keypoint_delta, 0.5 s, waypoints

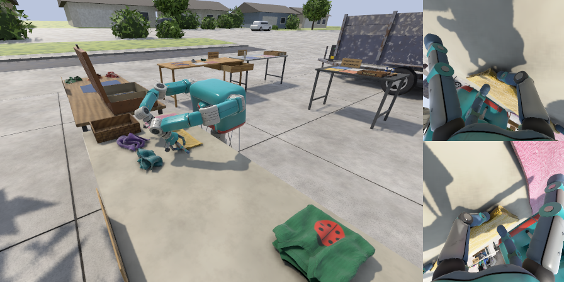R -319 613 1233, 51 79 34, 65 -62 45, 22, tips 0 -18 123, 96 0 109, 0 18 123, -96 0 109. L -184 615 1040, 51 79 35, -64 62 -45, 22, tips 0 18 123, 94 0 110, 0 -18 123, -96 0 109. Base. Camera 640, 0 49 87, 100 1 0

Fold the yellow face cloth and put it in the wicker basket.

R480491486502496502496502498t500500500i499500501m500499500r500500500 L478490485497503499503498503t500500500i502500498m500500500r499500499 B500500500
